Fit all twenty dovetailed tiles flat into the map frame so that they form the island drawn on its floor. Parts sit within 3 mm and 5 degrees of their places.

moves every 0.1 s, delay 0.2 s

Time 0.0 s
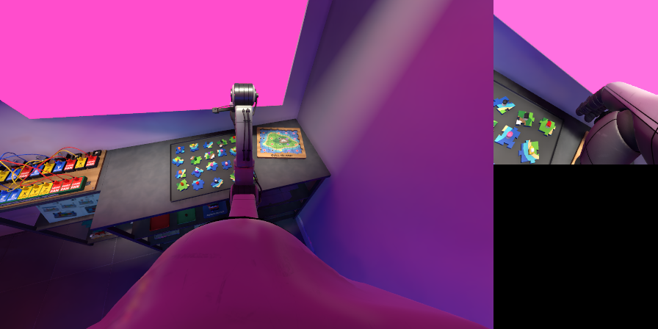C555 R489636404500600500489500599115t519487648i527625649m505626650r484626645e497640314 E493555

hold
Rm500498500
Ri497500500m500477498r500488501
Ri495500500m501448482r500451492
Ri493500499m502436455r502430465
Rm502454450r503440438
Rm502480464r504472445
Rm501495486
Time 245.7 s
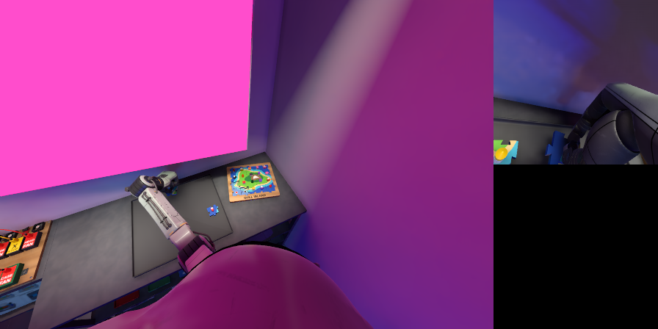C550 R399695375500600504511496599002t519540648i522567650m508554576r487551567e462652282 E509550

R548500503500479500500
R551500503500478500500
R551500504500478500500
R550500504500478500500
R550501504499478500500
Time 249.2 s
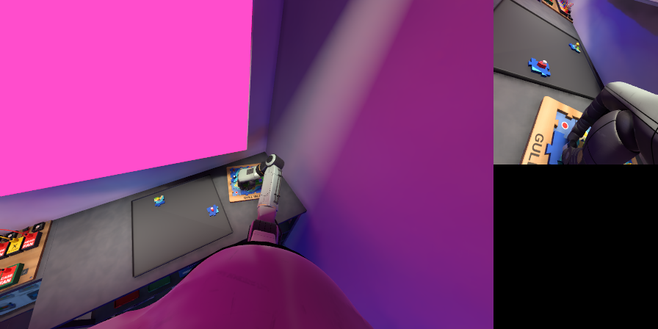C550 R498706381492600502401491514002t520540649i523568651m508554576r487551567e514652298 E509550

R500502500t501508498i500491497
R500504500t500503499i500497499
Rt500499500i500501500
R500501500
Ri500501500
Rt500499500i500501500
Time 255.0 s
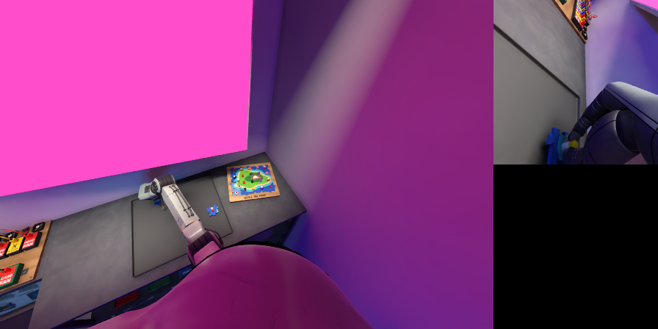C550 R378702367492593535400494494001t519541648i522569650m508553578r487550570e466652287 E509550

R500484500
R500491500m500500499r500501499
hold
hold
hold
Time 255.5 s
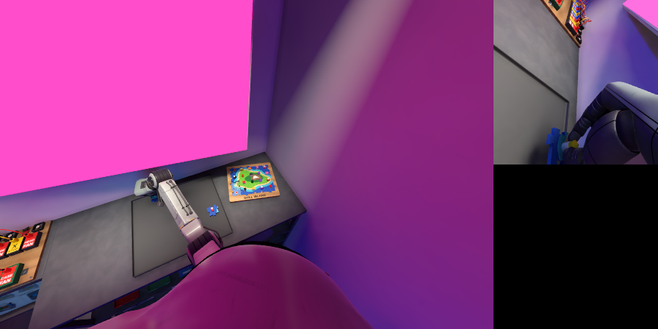C550 R378695367493593535400494494001t519541648i522569650m508554576r487551567e466651287 E509550

R503499501501501500500
R509499502501504500500
R521499505500511500500
R535499509500518500500
R548500512500525500500
R556500514500530500500
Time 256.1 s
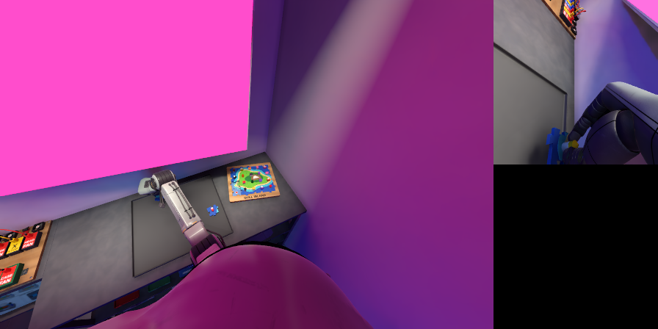C550 R387694369498593536401494510001t519541648i522569650m508554576r487551567e471655283 E509550

R559500515500532500500t502512497i501489497
R561500516501533499500
R561500517501533499500
R561500517500532499500
R561500517500532499500
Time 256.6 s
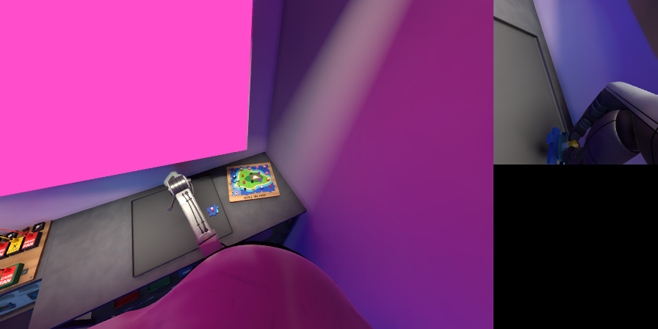C550 R421694377518593531424493565001t520542648i521569651m508554576r487551567e482662273 E509550

R562500517500533498500
R562500518501533498500
R561500518501533498500
R561500518500533499500
R561499518500532499500
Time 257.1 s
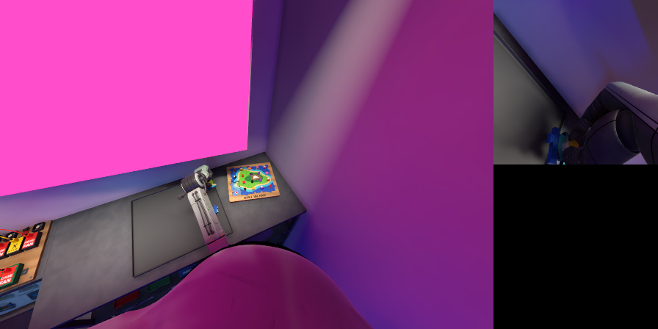C550 R455694385533593514476493597001t520542649i521569651m508554576r487551567e486662274 E509550

R555500515500528498500
R545501513500524498500
R530510508500516499500
R516517504500508499500
R506519502500503499500
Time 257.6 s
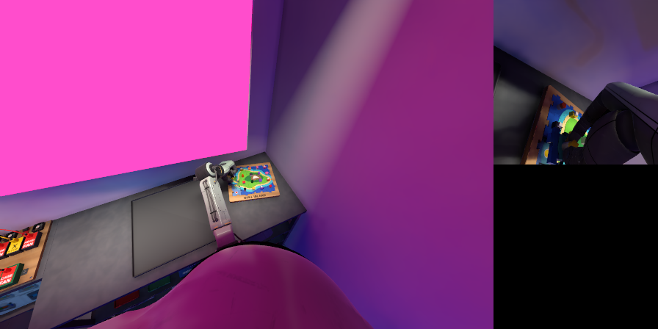C550 R481695391536593498522494597001t520542648i521569651m508554576r487551567e486659282 E509550

R501515501500501499500
R500508500
hold
hold
R499500499502496500500
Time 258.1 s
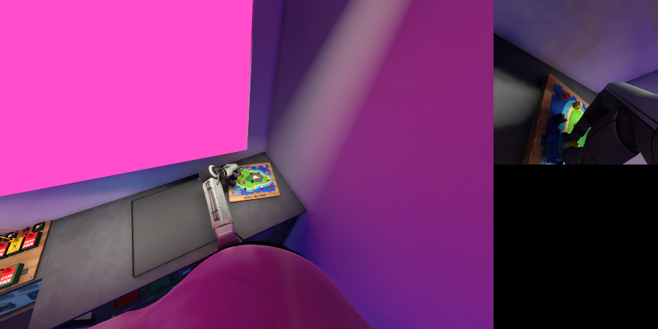C550 R484702392537593496526494596001t520542648i521569651m508554576r487551567e487659283 E509550

R499501499502493501500
R499502499501495501500
R500502500
R500505500
R500506500
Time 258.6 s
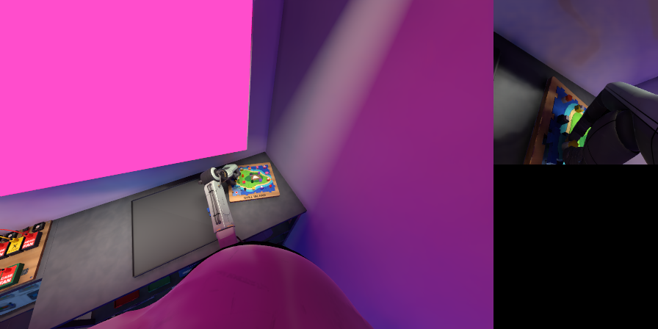C550 R483703392536593501520492598001t520542648i521569651m508554576r487551567e488660280 E509550

R500505500
R500504500
hold
R500501500
hold
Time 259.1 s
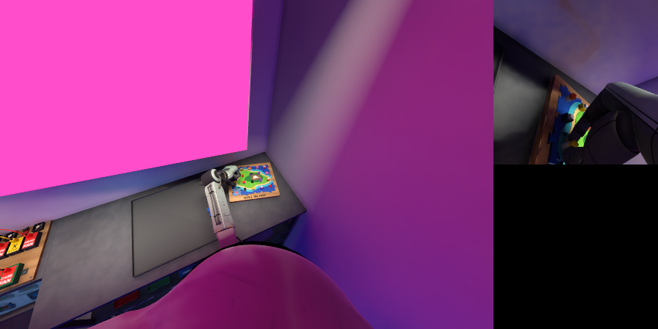C550 R483706392536593501520492598001t520542648i521569651m508554576r487551567e488660280 E509550

hold
R501501500t501508498i501490497
R501503500t500503499i500497499
R500503500t500499500i500501500
R500502500
Ri500501500
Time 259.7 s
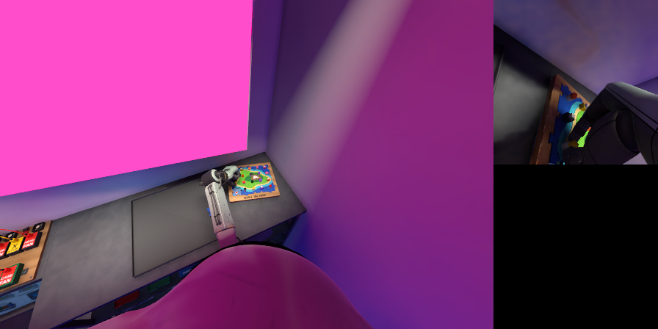C550 R483707392536593501520492598002t520541649i521570651m508554576r487551567e489661280 E509550

Rt501499500i500501500
R500500499t500497500i499503500
R500498500t500493500i499508499m500499503r500499504
R500492500t500492500i499509499m500499505r500497507
R500486500t500495500m500497507r500497508
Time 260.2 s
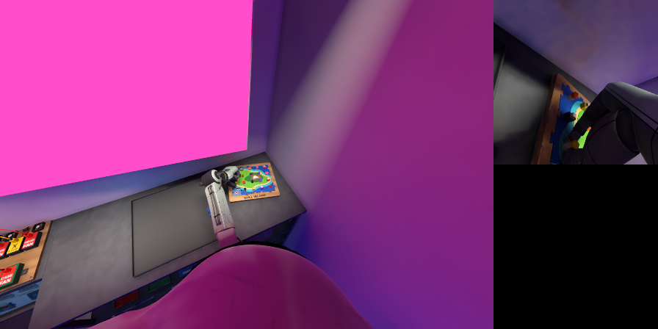C550 R483707392536593501520492598005t520539649i521572651m508554576r487551567e489661279 E509550

R499482498500501501500i500503500m500500508r500499507
R496480495500504502500r500500505
R491486486501509506500i500499500m500501505
R485495477502514510500r500500502
R480500468504520514500m500500503
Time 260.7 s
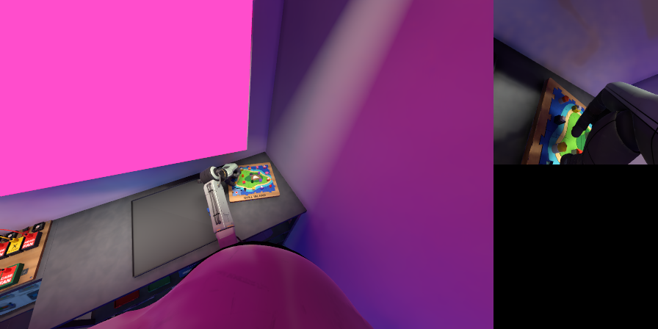C550 R482698390533594500524492597016t519532649i521581650m508552586r487548578e488661279 E509550

R476500463506524516500
R475502459507526516500
R475503458508526516500
R475505459510525514500
R475506460510524512500
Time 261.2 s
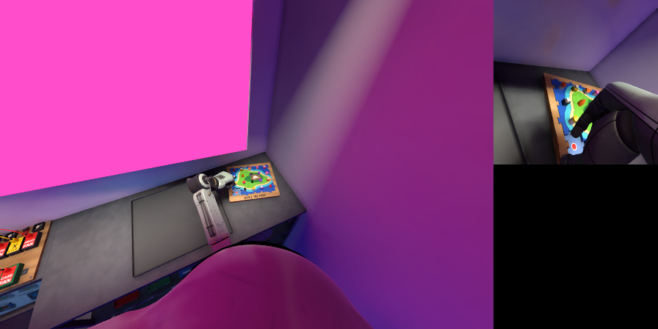C550 R470698373509600502559493580015t520532649i521580650m508552589r487548579e488664270 E509550

R478506464510521511500
R481505470509518509500
R487504480506512505500
R493503490503506503500
R497502496
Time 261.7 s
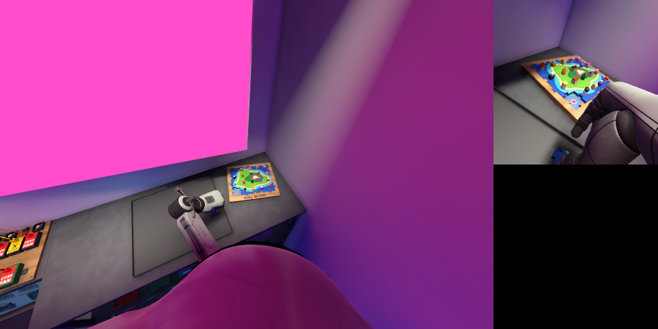C550 R456701353491597524589497546015t519532649i521580650m508552589r487548579e490666257 E509550

R499500499500501500500
hold
R500500500
R500501500t500501500
R500507500t500505500i500497500
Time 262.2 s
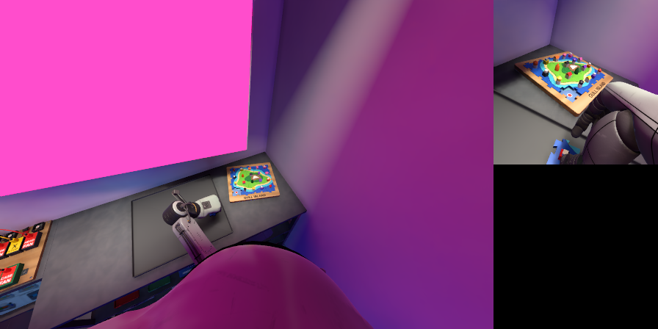C550 R454701351491596527591497542015t520532649i521580650m508552589r487548579e490666256 E509550

R500516501i500496500
R500518501t500505500i500496500
R500515500t500504500i500496500
R500510500t500504500i501496500
Rt500504500i501496500
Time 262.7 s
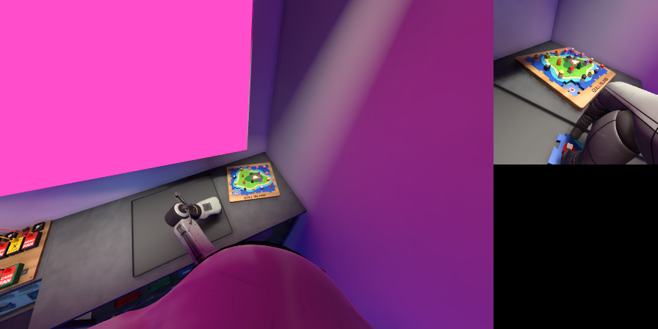C550 R454708351491596526591497542008t520537649i521576650m508552589r487548579e490666256 E509550

Rt500504500i501496500
Rt500504500i500496500
R500500500t500505500i500496500
Rt500503499i500497499
Rt501508497i501493497m500500497r500500497
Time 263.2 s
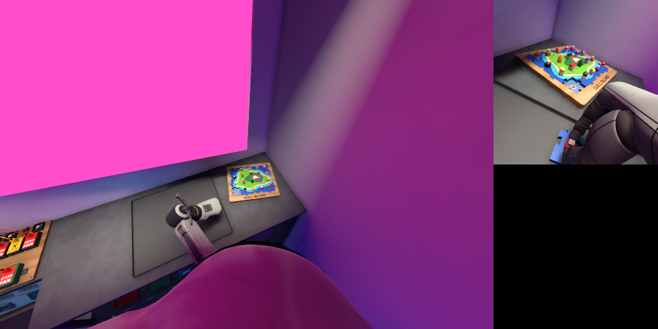C550 R454709351491596526591497542001t520542649i521571651m508552589r487548579e490667256 E509550

Rt501511496i502489496m500500496r500500496
Ri502490497
Rt501511497m500500496r500500497
R500499500i501490497m500500496r500500497
R500498500m500500496r500500497
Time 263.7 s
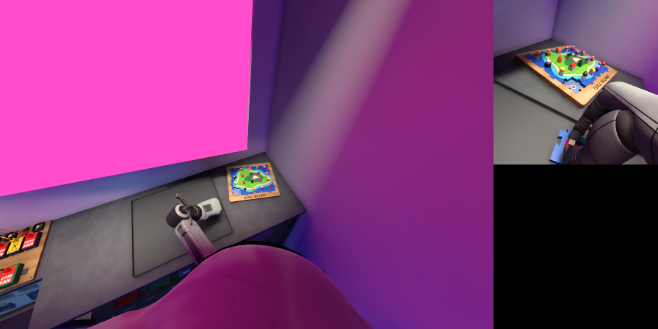C550 R454709351491596526591497542000t520543648i522570650m508552585r487549575e490667256 E509550

R500493500m500500496r500501497
R500487500m500500496r500501497
R500481500
R500476500m500501497r500501497
R500477500
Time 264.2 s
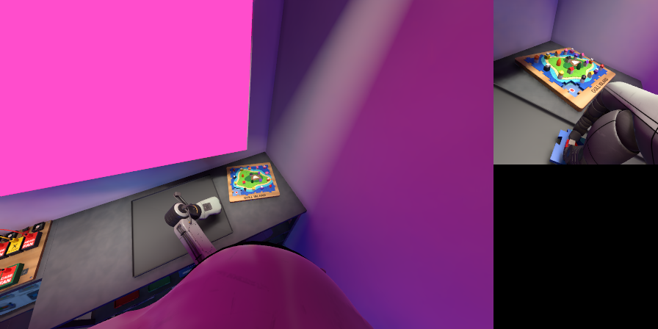C550 R454705351491596526591497542000t520543649i521570650m508553579r487550571e490666256 E509550

R500482500
R500490501m500501499r500502499
hold
R500500500
hold
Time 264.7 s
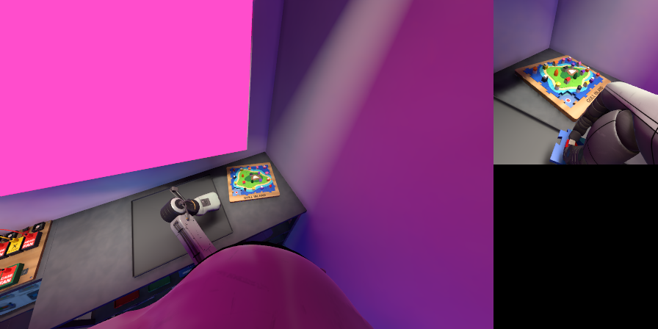C550 R454696351491596526591497542000t520543649i521570650m508555576r487552568e489666257 E509550

hold
R501499501500499500500
R503499503500496500500
R510499509500490500500
R518499515500483501500
R523500519499477501500
R526500522500474501500
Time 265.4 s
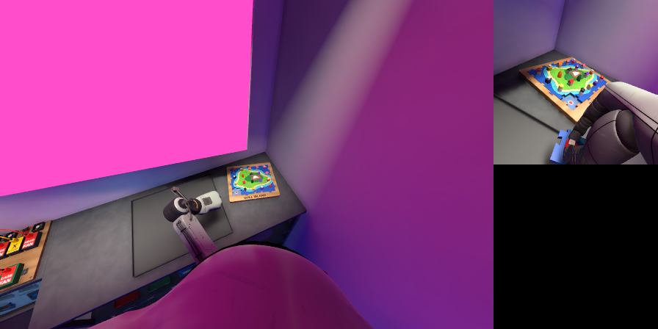C550 R456696353489596525587497549000t520543649i521570650m508555576r487552568e491666256 E509550

R526499522501474500500
R524499521501475500500
R523499521501476500500
R523500520501476500500
R523500520500477501500
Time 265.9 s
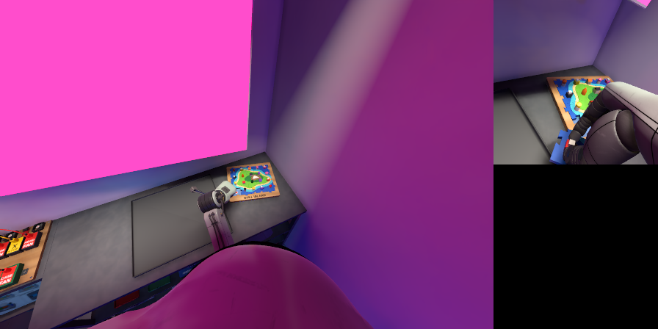C550 R469696364478596516555499583000t520543649i521570650m508555576r487552568e498667251 E509550

R523500521500477501500
R522499521501477500500
R521500520501478500500
R516508515500483500500
R510517508500490500500
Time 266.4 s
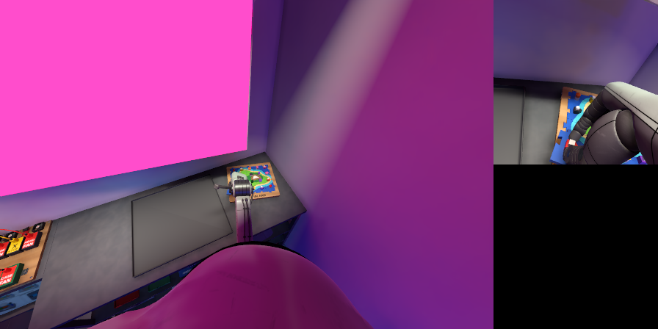C550 R482696376472596503509499600000t520543649i521570650m508555576r487552568e501666263 E509550

R504520503
R501517500
R499510499
hold
R500500500
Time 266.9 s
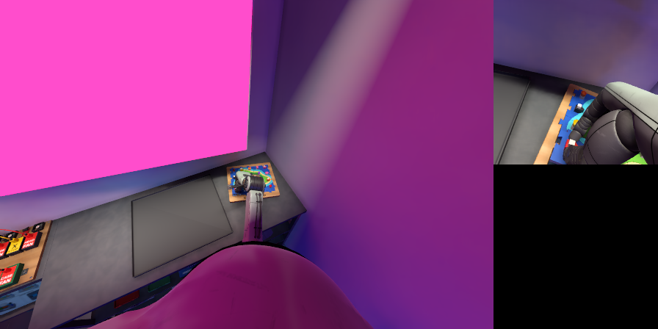C550 R486704379472596499495500600000t520543649i521570650m508555576r487552568e502666265 E509550

hold
R500500500
hold
R501501501500499500500
R501502501
R500502500
R500503499
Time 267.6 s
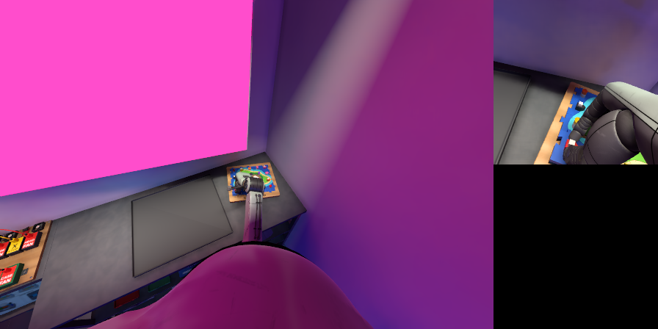C550 R486705379472596499495499600000t520543649i521570650m508555576r487552568e502665265 E509550

R500505500
R500504500
R500503500
hold
hold
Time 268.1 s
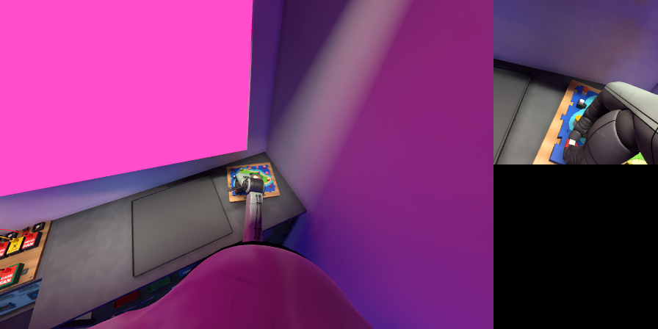C550 R486707379472596499495500600000t520543649i521570650m508555576r487552568e502666265 E509550

hold
R500502500t501506498i501494498
R500504500t500501500i500499500
R500503500t500499500i500501500
hold
Rt500499500i500501500
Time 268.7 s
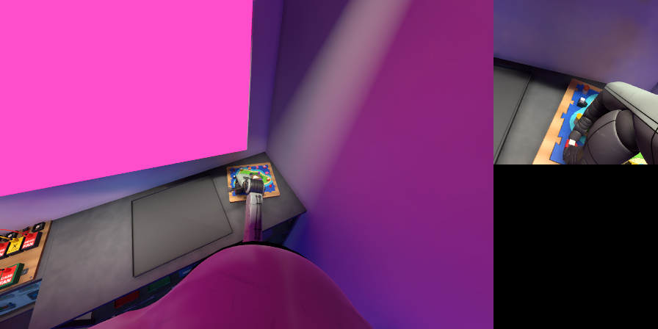C550 R486708379472596499495499600001t520542649i521571650m508555576r487552568e502666265 E509550

Rt500499500i500501500
Rt500496500i499505500
R500500500t500490500i498510500m500501504r500498505
R500498500t500486500i498515500m500498508r500499506
R500494500t500481499i498519499m500496507r500499506
R500483500t500487500i499514500m500498507r500499506
R499471499t500491500i500509500m499500506r500498505
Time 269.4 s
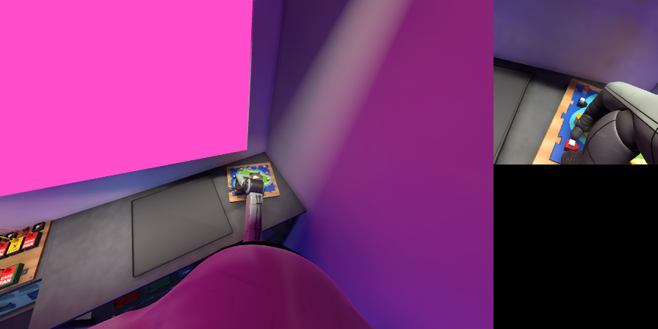C550 R486708379472596499495500600015t519533649i520580650m508554580r487551572e502666265 E509550

R494460495t500494501i500505501r500498504
R487453489500500498500t500496500i500502500
R476454480501501496500m500500501r500500502
R466459471501501495500r500500501
R460472465500501494500
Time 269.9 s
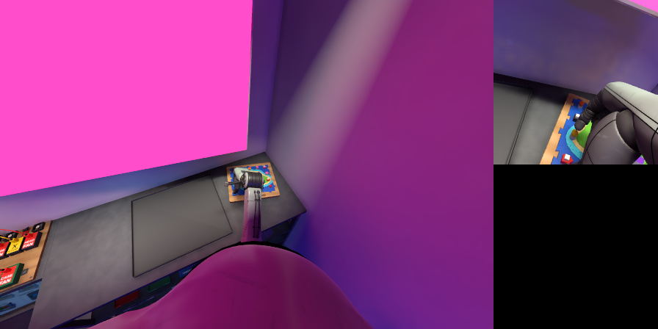C550 R484690377473596500495499600038t519517649i519596650m507552589r487548579e501665266 E509550

R458483464500501493500
R458492465500501494500
R460498466500500494500
R462500467500500494500
R463500468500501495500
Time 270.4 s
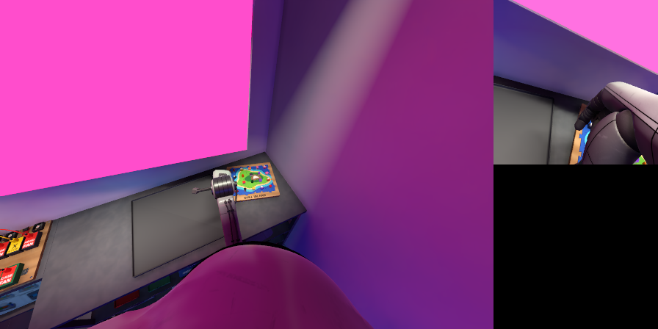C550 R461676357486599503498497600038t519517649i519596650m508552589r487549580e496667256 E509550

R463500468500501495500
R465500470500501495500
R469501473500501495500
R477501481500500497500
R487500490
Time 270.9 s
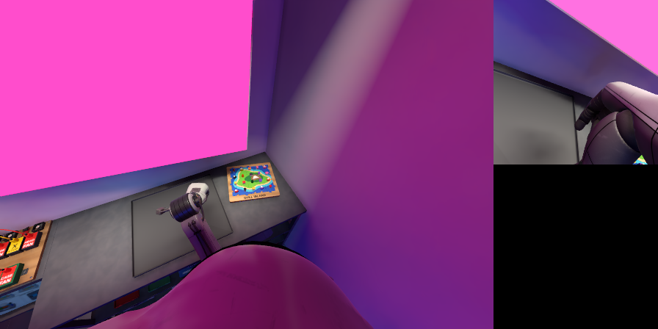C550 R441676340497600504500496600038t519517649i519596650m508552589r487549580e493667252 E509550

R496499497499500500500
R499500499
hold
hold
hold
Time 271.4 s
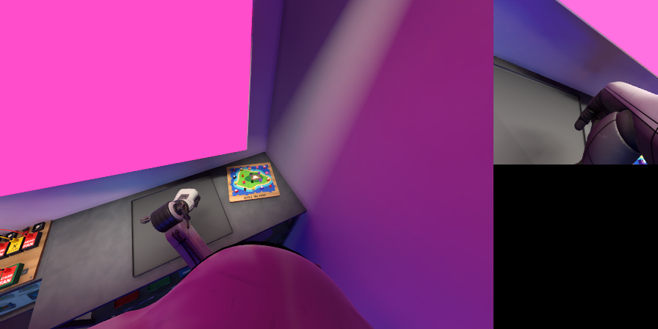C550 R436676336500600504500496600038t519517649i519596650m508552589r487548580e492667252 E509550

hold
hold
hold
hold
hold
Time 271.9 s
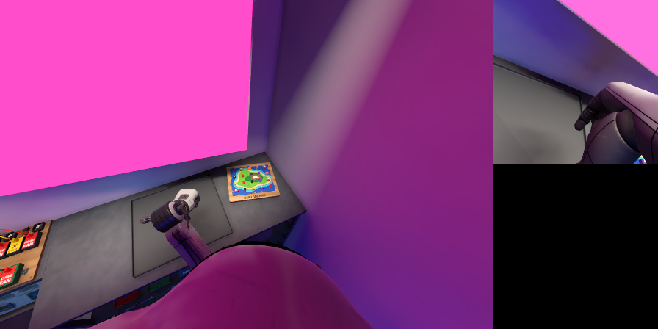C550 R436676336499600504500496600038t519517649i519596650m508552589r487549580e492667252 E509550

hold
hold
hold
hold
hold
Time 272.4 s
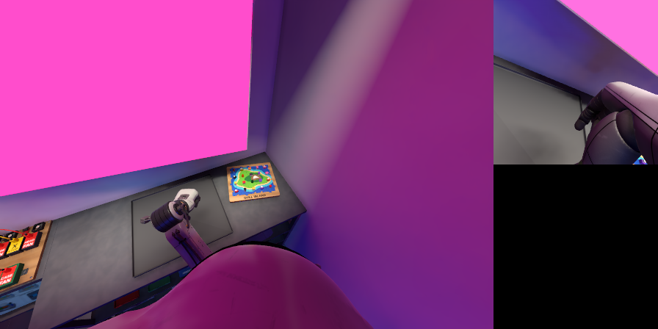C550 R436676336499600504500496600038t519517649i519596650m508552589r487548580e492667253 E509550

done
